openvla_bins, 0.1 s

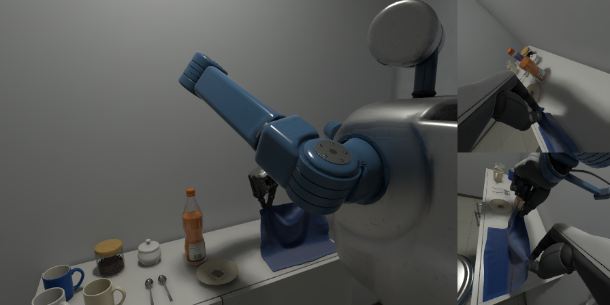R 333 172 1195, 11 99 7, -96 9 26, 0, tips 21 57 177, 23 79 178, 9 64 89, -15 61 79, -31 59 72. L 140 194 1124, 11 99 8, 98 -12 19, 0, tips 21 -50 177, 24 -72 178, 9 -64 89, -14 -61 79, -31 -59 72. Camera 636, -5 -98 -21

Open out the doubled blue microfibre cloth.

124 136 139 130 129 130 0 128 128 128 128 128 128 128 128 128 128 128 128 128 128 128 124 136 138 130 128 129 0 128 128 128 128 128 128 128 128 128 128 128 128 128 128 128
